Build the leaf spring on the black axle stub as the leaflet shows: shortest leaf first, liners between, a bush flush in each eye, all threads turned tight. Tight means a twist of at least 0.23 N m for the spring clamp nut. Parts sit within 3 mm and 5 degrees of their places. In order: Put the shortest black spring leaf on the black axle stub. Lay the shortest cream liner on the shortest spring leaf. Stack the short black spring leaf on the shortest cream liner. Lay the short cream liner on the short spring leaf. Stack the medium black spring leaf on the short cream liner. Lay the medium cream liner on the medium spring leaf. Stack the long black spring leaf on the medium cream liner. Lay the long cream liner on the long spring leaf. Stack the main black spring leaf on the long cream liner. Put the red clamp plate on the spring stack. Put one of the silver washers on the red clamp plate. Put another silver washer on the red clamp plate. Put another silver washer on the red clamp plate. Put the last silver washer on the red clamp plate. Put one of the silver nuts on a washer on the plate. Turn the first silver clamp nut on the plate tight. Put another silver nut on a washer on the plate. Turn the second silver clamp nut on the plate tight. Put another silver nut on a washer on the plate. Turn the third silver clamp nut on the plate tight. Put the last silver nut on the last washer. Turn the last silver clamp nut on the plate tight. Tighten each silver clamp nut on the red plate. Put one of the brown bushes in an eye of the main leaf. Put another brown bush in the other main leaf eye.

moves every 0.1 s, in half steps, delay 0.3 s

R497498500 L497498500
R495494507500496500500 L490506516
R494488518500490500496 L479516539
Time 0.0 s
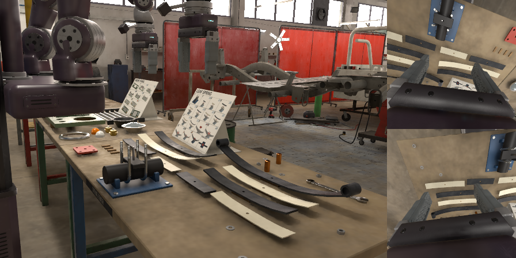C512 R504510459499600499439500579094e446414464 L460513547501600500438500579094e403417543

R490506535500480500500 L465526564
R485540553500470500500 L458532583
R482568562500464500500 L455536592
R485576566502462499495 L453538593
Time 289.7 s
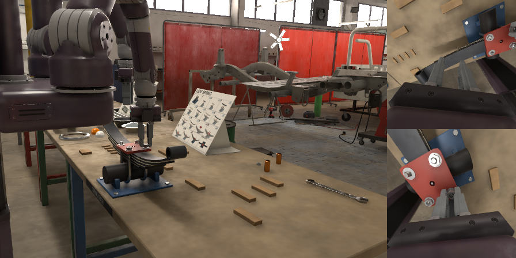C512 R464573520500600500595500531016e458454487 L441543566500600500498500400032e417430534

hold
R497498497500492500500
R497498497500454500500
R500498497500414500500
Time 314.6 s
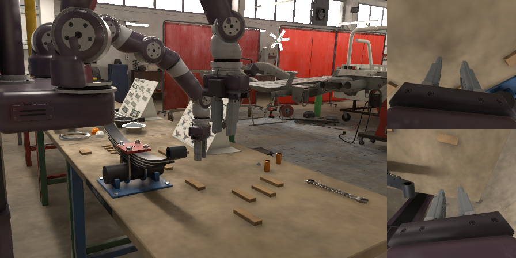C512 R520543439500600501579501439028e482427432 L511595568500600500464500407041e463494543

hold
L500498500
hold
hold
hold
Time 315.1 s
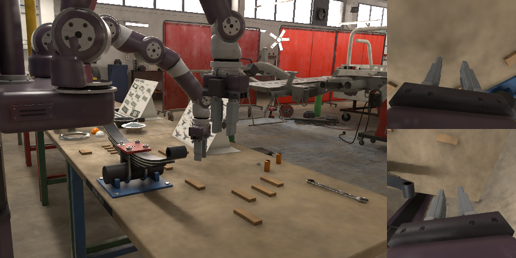C512 R520543439500600501579500439028e482427432 L511595568500600500464500407041e463495543

B502499500
B510497500
B522494500
B534490500
B544487501
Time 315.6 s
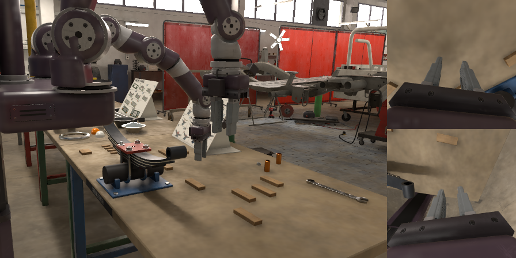C512 R521543439500600501579500439028e483427433 L512595569501600500464500407041e465495543

B552484501
B558482501
B560482500
B560482500
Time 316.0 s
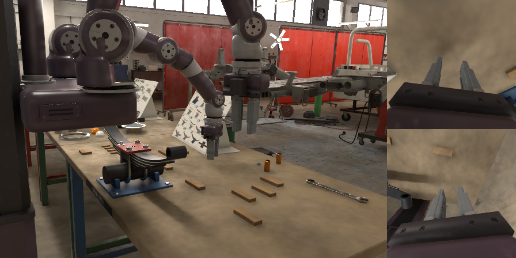C512 R539543444500600501579500439028e501427437 L529595574500600500464500407041e482495548

B558482500
B553484501
B546487501
B536489500
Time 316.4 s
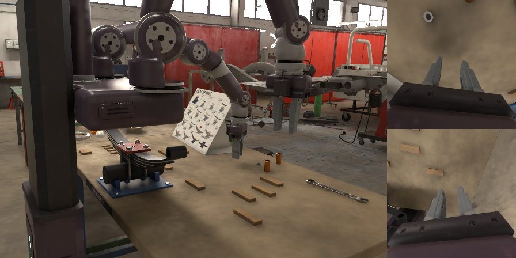C512 R561543450500600501579500439028e519427442 L552595580500600500464500407041e501495553

B525492500
B514496500
hold
hold
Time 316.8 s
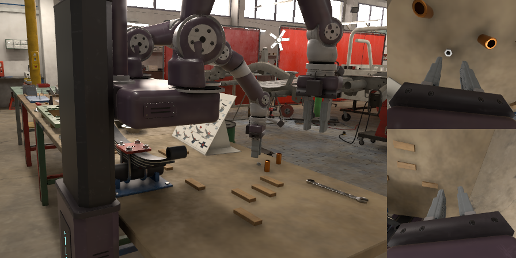C512 R580544455500600501579501439028e541427448 L571596585500600500464500407041e522494559

hold
hold
hold
hold
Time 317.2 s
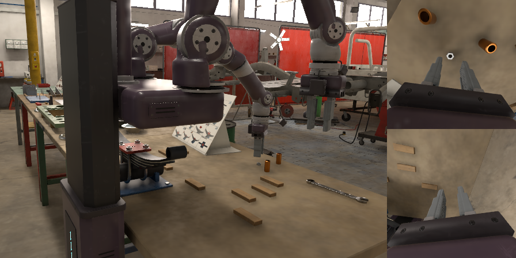C512 R580543455500600501579500439028e542427449 L571595585500600500464500407041e523494559

hold
hold
hold
hold
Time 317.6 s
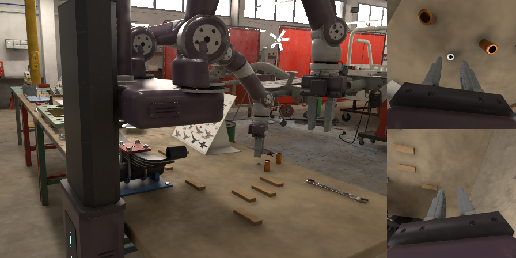C512 R581543455500600501579500439028e542427449 L571595585500600500464500407041e523495559

hold
hold
hold
L497502500500508500497
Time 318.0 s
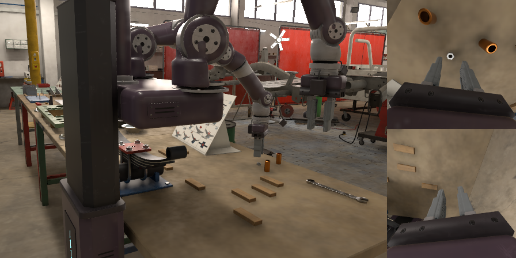C512 R581543455500600501579500439028e542427449 L571595585500600500464500407041e523495559

L500508500500518500500
L500512500500526500497
L500516500500532500497
L501516502500534497500
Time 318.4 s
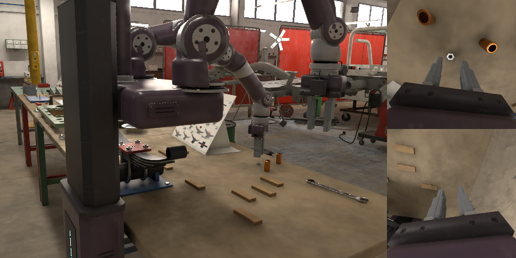C512 R581543455500600501579500439028e542427449 L571596585500600500459500409038e524496559

L500518500500536497500
L501516502502534499500
L500518500500530500500
L498520501500522500500
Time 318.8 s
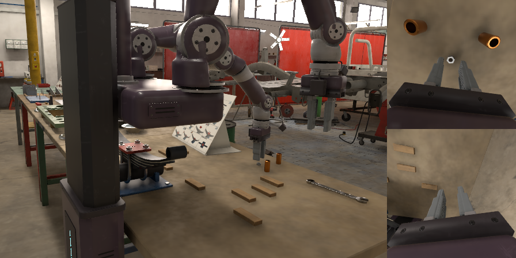C512 R581543455500600501579500439028e542427449 L572600586501600500438500421035e523500560

L497520500500512500497
L497518500
L499512498500502497500
hold
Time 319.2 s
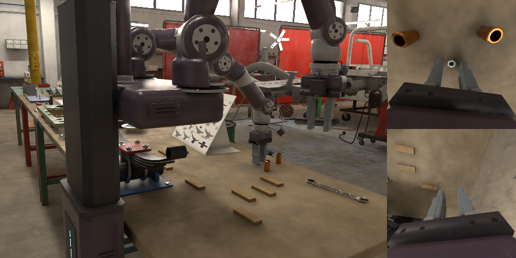C512 R581543455500600501579500439028e542427449 L572604586500600500426500432033e523504559

L499502498500500500500
hold
hold
L497500500
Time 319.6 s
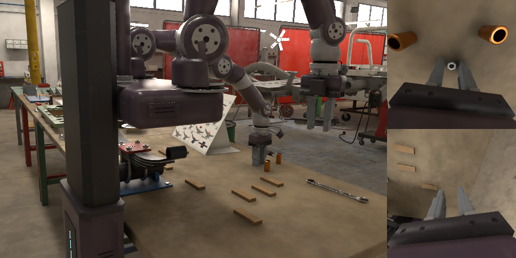C512 R581543455500600501579500439028e542427449 L572606586501600500426501433032e523507559

L497498500
L497498500500500500468
hold
R497498500
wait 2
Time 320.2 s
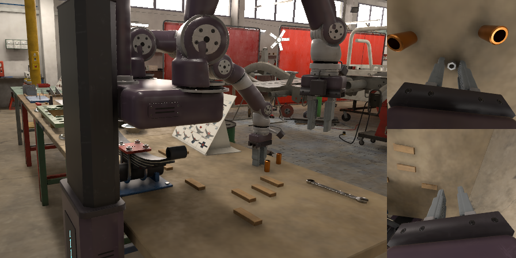C512 R581543455500600501579500439028e542427449 L572606586501600500426501433018e523507559

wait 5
L492472499500496500500
L486446502500492500500
L470432505500482500500
L453436506498470501500
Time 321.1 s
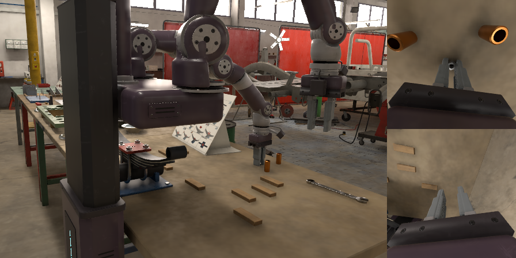C512 R581543455500600501579500439028e542427449 L572606586500600500426500433016e523505559

L444446508498462501500
L441456508498462501500
L441462508498462501500
L443464510498462501500
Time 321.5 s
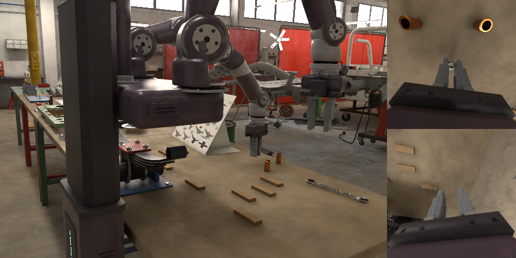C512 R581543455500600501579500439028e542427449 L566593587501600500437501422016e521486562

L444464508500460503500
L443464510500460503500
L443464510501462502500
L441466508500462500500
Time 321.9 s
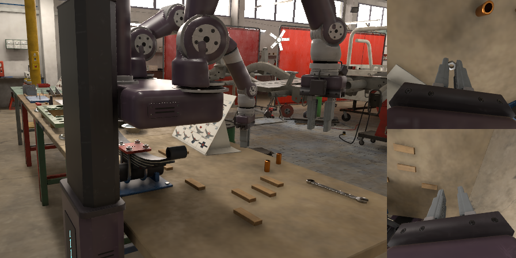C512 R581543455500600501579500439028e542427449 L554586589501600500460500408016e515475564

L443464507498462501500
L444464508498462501500
L443464510500462503500
L443464510501460502500
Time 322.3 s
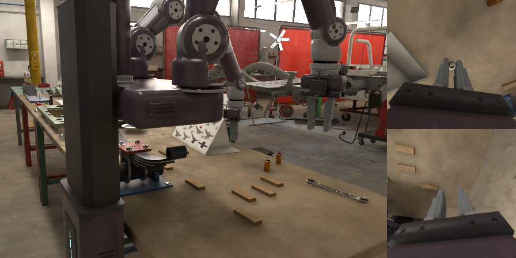C512 R581543455500600501579500439028e542427449 L543579591502600500487501401016e508465565

L444464508500460500500
L444466508498462501500
L451470508498468501500
L460476505500474503500
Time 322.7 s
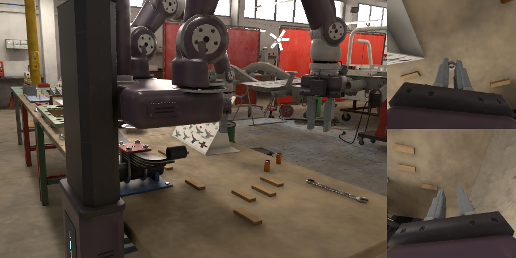C512 R581543455500600501579500439028e542427449 L531572593501600501515500401016e501456566

L479486503
L492494499500494500500
L497498500500498500500
hold
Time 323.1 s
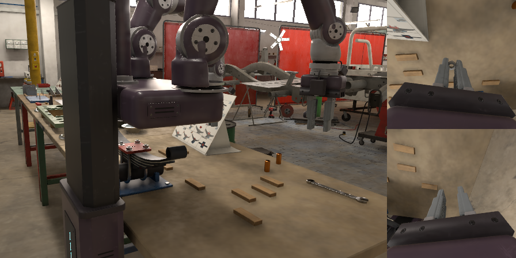C512 R581543455500600501579500439028e542427449 L523567594501600500534500406016e496452566

hold
L499498498
B495499500
B487498500
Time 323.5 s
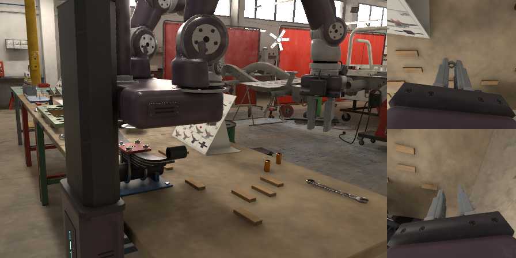C512 R581543455500600501579500439028e542427449 L522566594500600500536500407016e496452566

B477497500
B467496500
B457495500
B450494500
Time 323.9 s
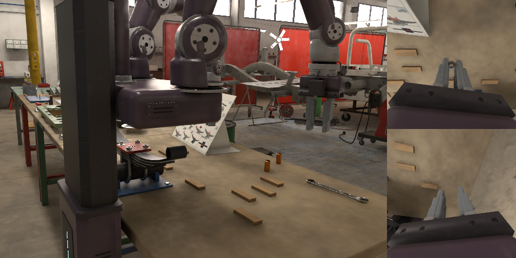C512 R579544454500600500579500439028e541427447 L520567593500600500536500407016e494451565

B443493499
B438492499
B432492500
B430491500
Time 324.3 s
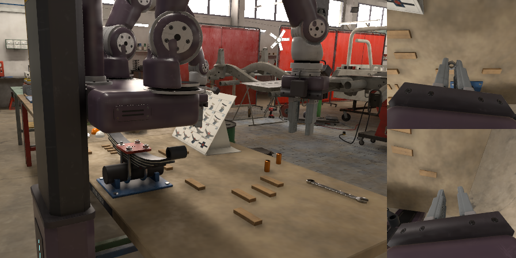C512 R561543440500600501579500439028e523427433 L503566579501600500536500407016e476451550

B429491500
B428491500
B429492500
B432492499
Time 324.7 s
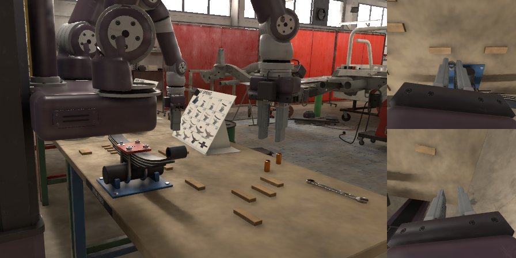C512 R542543424500600501579500439028e506427420 L483566563501600500536500407016e460451537

B436492499
B442492500
B449493500
B457495500
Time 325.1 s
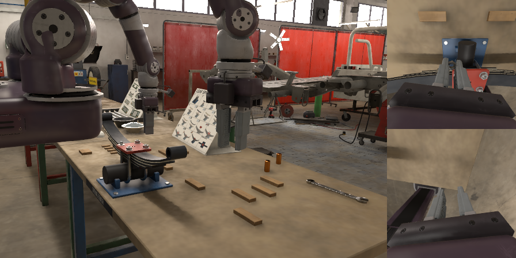C512 R519543405500600501579500439028e484427401 L461566544501600500536500407016e437452519

B466496500
B475497500
B485498500
hold
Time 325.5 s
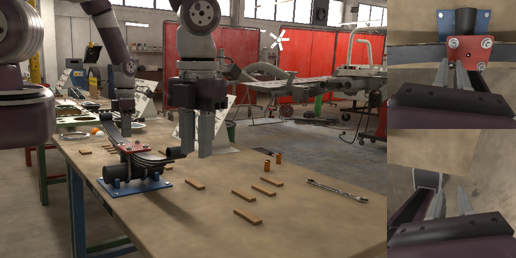C512 R502543391500600501579500439028e464427385 L443566530501600500536500407016e418452503

hold
hold
hold
hold
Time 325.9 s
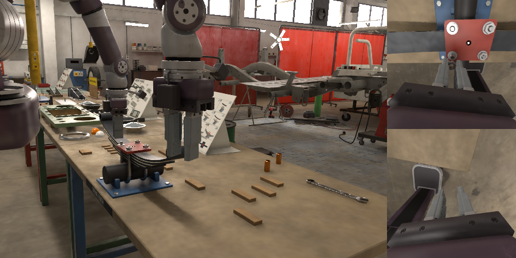C512 R499543389500600501579500439028e461427383 L440566528501600500536500407016e414452500

hold
hold
hold
hold
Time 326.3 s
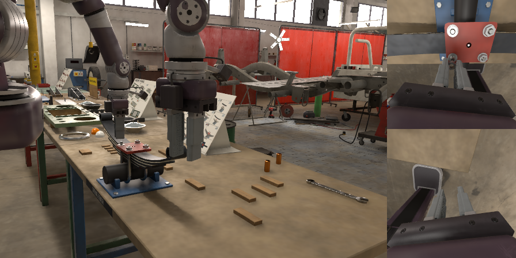C512 R499543389500600501579500439028e461427383 L441566528500600500536500407016e415452500

hold
hold
L504508499
L508516501
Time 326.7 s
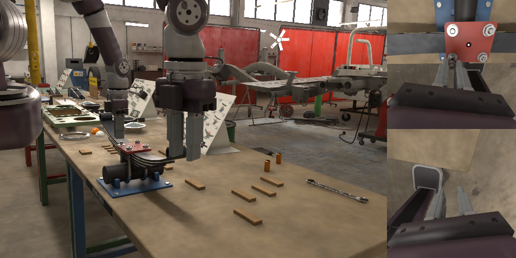C512 R499543389500600501579500439028e461427383 L441566528500600500536500407016e415452500

L508512501
L503502500502500499500
hold
hold
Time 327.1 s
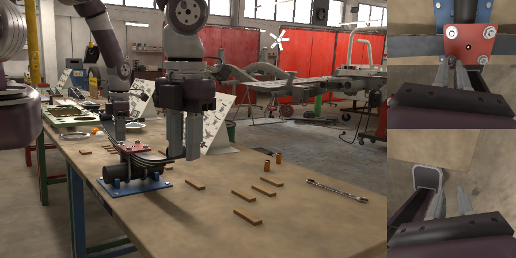C512 R499543389500600501579500439028e461427383 L443569529500600500536500407016e416454501

L499502498
L500508500
L500512500
L499510498
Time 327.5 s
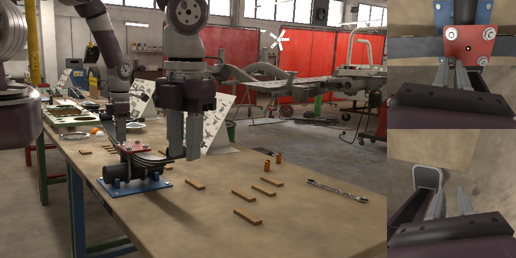C512 R499543389500600501579500439028e461427383 L443569528501600500536500407016e416454501

L499506498
hold
hold
hold
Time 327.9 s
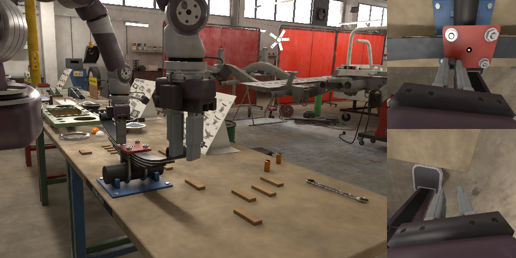C512 R499543389500600501579500439028e461427383 L443571529501600500536500407016e417455501

L500500500500546500500
L497500500500592500500
L498500501500612500500
L498500501500614500500
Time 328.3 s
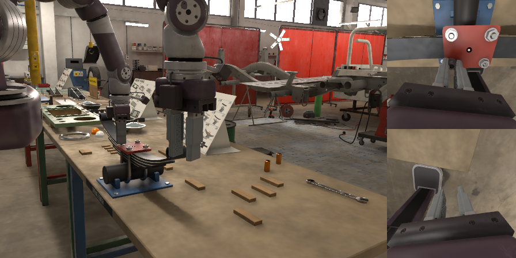C512 R499543389500600501579500439028e461427383 L443571529500600500526500403016e417455501

L500500500500614500500
L500500500500614500500
L500500500500614500500
L500500500499614498500
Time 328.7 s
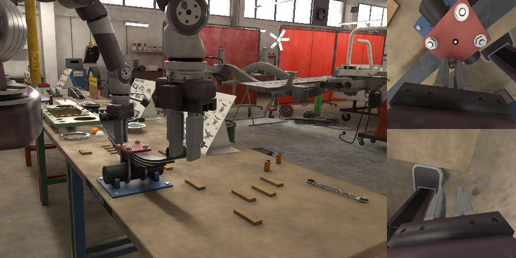C512 R499543389500600501579500439028e461427383 L443571529500600500456500410016e417455501

L500500500499614498500
L500500500500614500500
L500500500502614499500
L500500500500614500500
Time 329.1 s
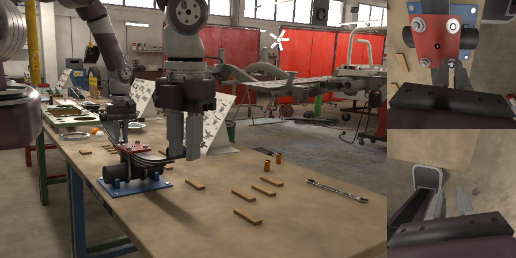C512 R499543389500600501579500439028e461427383 L443571529500600500402500480016e417455502

L500500500500614500500
L500500500500614500500
L500500500500614500500
L500500500499614498500
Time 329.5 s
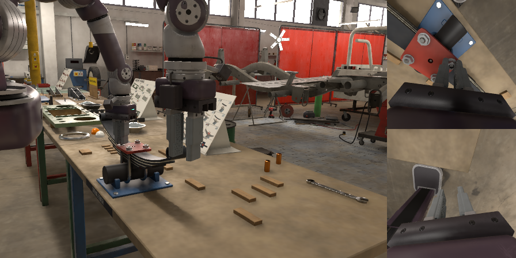C512 R499543389500600501579500439028e461427383 L443571529500600501419500558016e417455502

L500500500499614498500
L500500500500614500500
L499500498502612499500
L499500498502614499500
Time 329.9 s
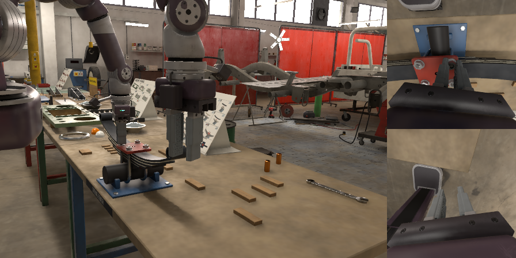C512 R499543389500600501579500439028e461427383 L443571529500600500487500599016e417455502

L499500498500614500500
L499500498500614500500
L499500498500614500500
L499500498500612500500
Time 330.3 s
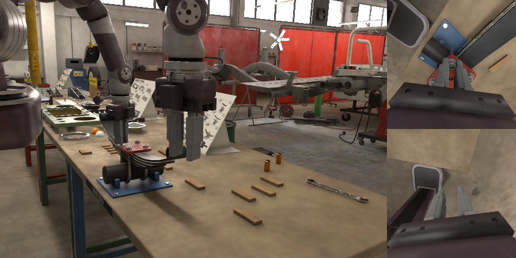C512 R499543389500600501579500439028e461427383 L443571529500600500563500577016e417455502

L499500498499612498500
L499500498499606498500
L499498498500570500500
hold
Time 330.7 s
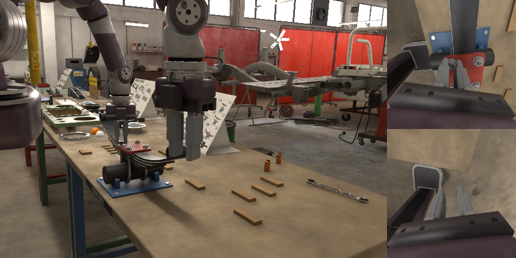C512 R499543389500600501579500439028e461427383 L443571529500600501598500517016e417455502

hold
hold
hold
L499498498500500500510
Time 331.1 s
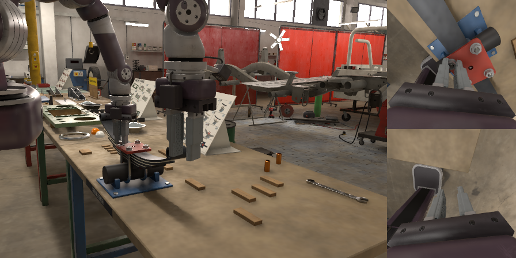C512 R499543389500600501579500439028e461427383 L443571529500600501597500477016e417455502

L499498498500500500508
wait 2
L498500501500492500500
L498500501500456500500
L499498498500414500500
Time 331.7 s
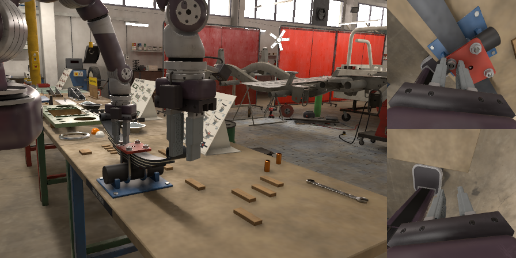C512 R499543389500600501579500439028e461427383 L443571528500600500597500477024e417455502

L499496498502392499500
L499498498502390499500
L499498498500388500500
L497498500498388501500
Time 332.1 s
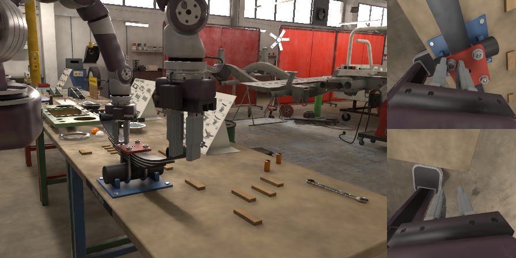C512 R499543389500600501579500439028e461427383 L443571529500600500599500517024e417455502

L498498501500388500500
L499498498500388500500
L499498498500388500500
L499498498500388500500
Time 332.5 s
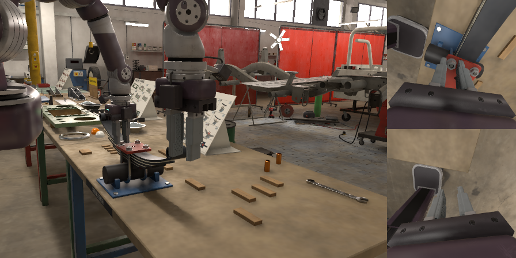C512 R499543389500600501579500439028e461427383 L443571529500600500564499577024e417455502

L499498498500390500500
L499498498500388500500
L499498498500388500500
L497498500500388500500
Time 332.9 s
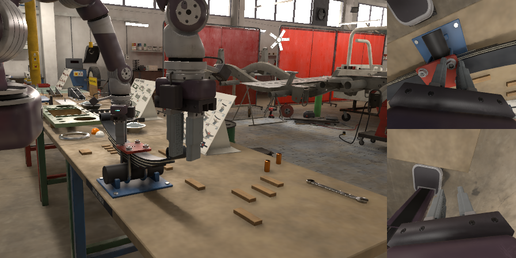C512 R499543389500600501579500439028e461427383 L443571529500600501489500599024e417455502

L497498500500388500500
L499498498500388500500
L499498498500388500500
L499498498500388500500
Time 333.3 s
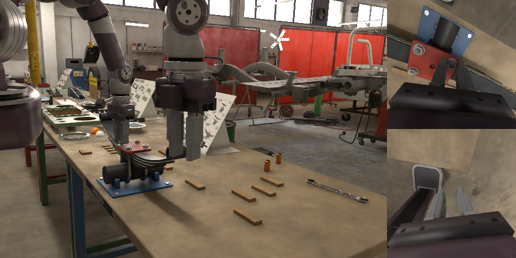C512 R499543389500600501579500439028e461427383 L443571529500600501421500561024e417455502

L499498498500388500500
Re500498500 L499498498500390500500e496504495
L499498498502388499500
L497498500502388499500
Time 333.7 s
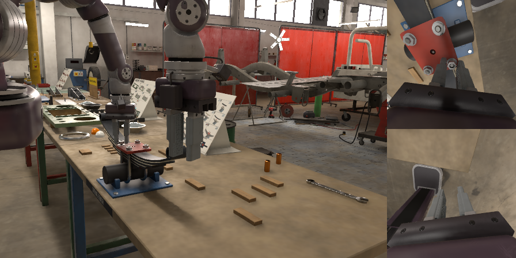C512 R499543389500600501579500439028e461427383 L443571529500600500401500485024e417455502

L496498498500388500500
L499498498500388500500
L499498498500388500500
L499498498500394500500
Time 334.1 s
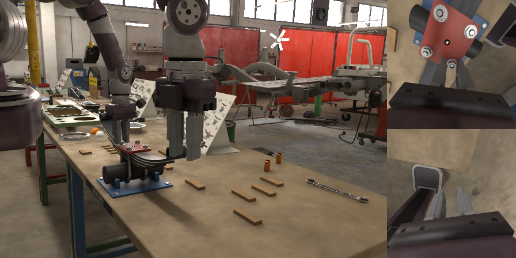C512 R499543389500600501579500439028e461427383 L443571529501600501451501413024e417455501

L499498498500434500500
L499498498500474500500
hold
L497500500500500500476
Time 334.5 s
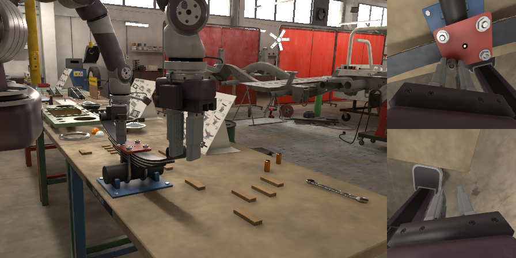C512 R499543389500600501579500439028e461427383 L443571529501600500524500403024e417455501

hold
hold
hold
L497498500500508500500
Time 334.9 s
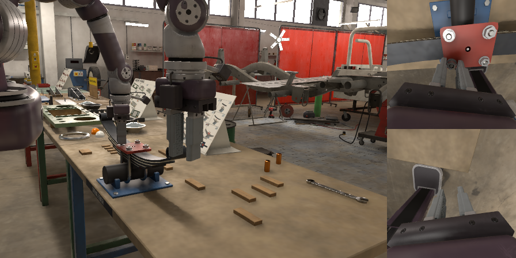C512 R499543389500600501579500439028e461427383 L443571529500600500529500404016e417455502

L497498500500546500500
L497500500500586500500
L497500500502608499500
L497500500502612499500
